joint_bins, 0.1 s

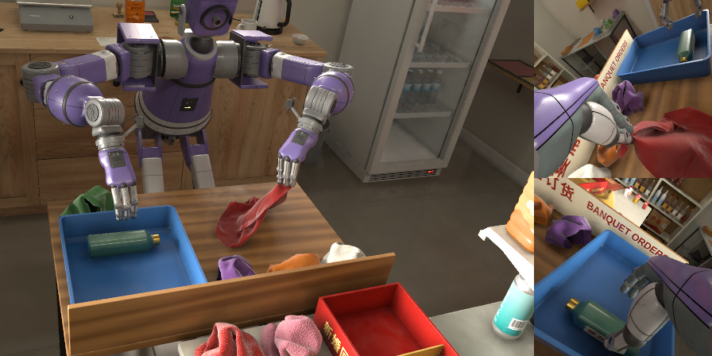R joints 118 66 -78 97 75 -63 31, 595 -312 138, -1 7 -100, 100 6 -1, 66, tips 15 6 124, 21 87 126, 4 87 125, -12 88 122. L joints 132 37 -90 82 100 -56 -6, 631 80 194, 4 -5 -100, -64 76 -6, 0, tips 13 -41 125, 21 -51 126, 3 -48 126, -12 -47 121. Torso joints 339. Base. Camera 1686 -533 927, -75 40 -52, 38 91 16

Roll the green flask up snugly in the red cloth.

128 129 130 132 135 127 127 177 128 128 128 128 128 128 128 128 128 128 128 128 132 129 131 130 128 125 131 0 128 128 128 128 128 128 128 128 128 128 128 128 128 128 128 128
